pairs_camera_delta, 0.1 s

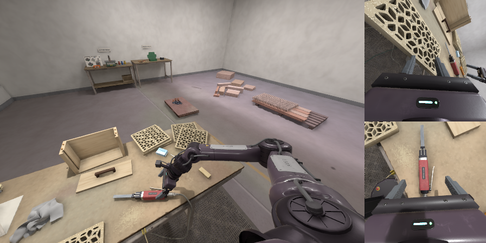R -116 328 624, -57 70 44, -6 -57 82, 104. L -388 570 357, -22 -13 97, 50 -86 -1, 51. Base. Camera 730, 0 -82 -57

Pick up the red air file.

R: position x=+0 y=+0 z=+0 | L: position x=+4 y=+14 z=+1 rotation rx=+10.9 ry=-0.6 rz=-9.6 | base forward=+0 left=+0 turn_left=+0.0
